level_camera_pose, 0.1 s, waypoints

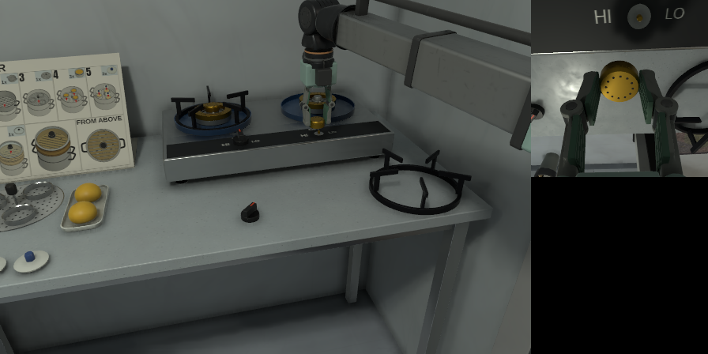R 110 386 947, 0 100 0, 98 0 21, 37. Camera 531, -1 50 87, 100 3 0
R528596487500600500598500521037

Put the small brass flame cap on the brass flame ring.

R530590510499600500598501521000
